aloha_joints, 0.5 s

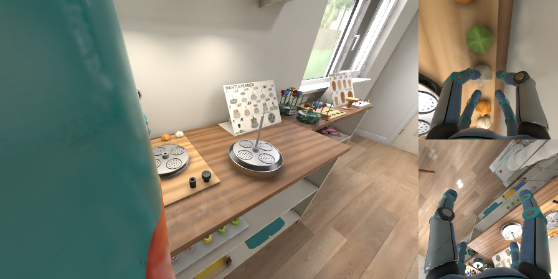R joints 92 33 -49 93 98 -115 -8, 412 -74 505, 0 0 -100, 0 100 0, 126, tips 0 -73 123, 72 0 123, 0 72 123, -72 0 123. L joints -25 65 8 62 -110 59 97, 130 788 73, 0 17 -99, -68 72 13, 40, tips 0 27 124, 27 0 124, 0 -27 123, -27 0 124. Torso joints 612. Base. Head 60 32. Camera 120 78 428, 42 74 -53, 87 -50 0
[-0.440, 1.139, 0.133, 1.083, -1.924, 1.025, 1.702, 0.32, 0.000, 0.027, 0.124, 0.027, 0.000, 0.124, 0.000, -0.027, 0.123, -0.027, 0.000, 0.124, 1.602, 0.569, -0.848, 1.622, 1.714, -2.001, -0.142, 1.00, 0.000, -0.073, 0.123, 0.072, 0.000, 0.123, 0.000, 0.072, 0.123, -0.072, 0.000, 0.123, 0.612, 0.000, 0.000, 0.000, 1.048, 0.557]

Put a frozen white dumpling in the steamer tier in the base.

[-0.310, 1.059, 0.047, 0.929, -1.968, 0.961, 1.640, 0.50, 0.000, 0.038, 0.123, 0.038, 0.000, 0.124, 0.000, -0.039, 0.123, -0.039, 0.000, 0.124, 1.602, 0.569, -0.849, 1.622, 1.714, -2.001, -0.143, 1.00, 0.000, -0.073, 0.123, 0.072, 0.000, 0.123, 0.000, 0.072, 0.123, -0.072, 0.000, 0.123, 0.612, 0.000, 0.000, 0.000, 1.046, 0.558]
